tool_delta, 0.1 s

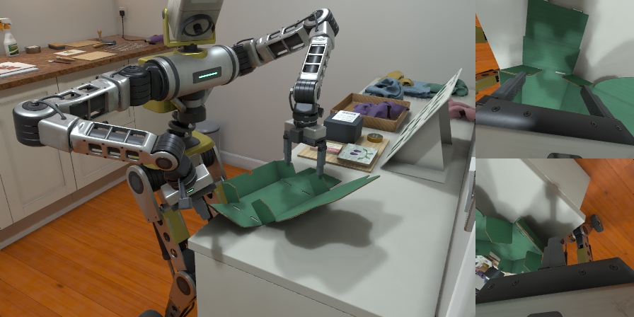R -77 543 831, 31 91 28, -87 39 -30, 0. L 190 512 1041, 3 100 -4, 65 -5 -76, 108. Base. Camera 597, 0 43 90, 100 -1 0

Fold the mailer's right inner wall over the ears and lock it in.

R500500500 L499499505500500500491 B500500500
